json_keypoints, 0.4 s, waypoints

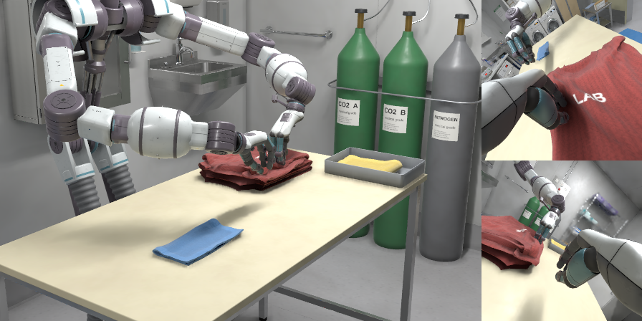R 744 -44 127, 5 49 -87, 9 86 49, 6, tips 21 44 153, 29 72 154, 6 71 155. L 649 214 71, 0 0 -100, -16 99 0, 14, tips 22 -40 153, 30 -75 155, 6 -75 155. Base. Camera 1875 -1728 764, -56 78 -29, 81 58 0
{"right": {"points": [737.9, -102.5, 231.3, 743.2, -55.0, 120.5, 745.6, -32.2, 133.5], "thumb": [21.3, 44.4, 153.1], "index": [29.3, 71.6, 154.2], "middle": [5.9, 70.9, 154.8]}, "left": {"points": [648.7, 213.5, 191.0, 645.9, 230.6, 71.1, 651.4, 196.5, 71.0], "thumb": [21.8, -40.4, 153.2], "index": [29.9, -75.2, 154.7], "middle": [5.9, -75.3, 154.5]}, "base": [0.0, 0.0, 0.000]}

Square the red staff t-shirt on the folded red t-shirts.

{"right": {"points": [738.1, -102.6, 231.2, 743.3, -55.1, 120.3, 745.7, -32.2, 133.4], "thumb": [21.2, 45.0, 153.2], "index": [29.3, 71.5, 154.2], "middle": [5.9, 71.3, 154.8]}, "left": {"points": [655.8, 212.9, 190.4, 653.1, 230.1, 70.5, 658.6, 195.9, 70.4], "thumb": [21.8, -40.3, 153.2], "index": [29.9, -74.9, 154.9], "middle": [5.9, -75.5, 154.7]}}
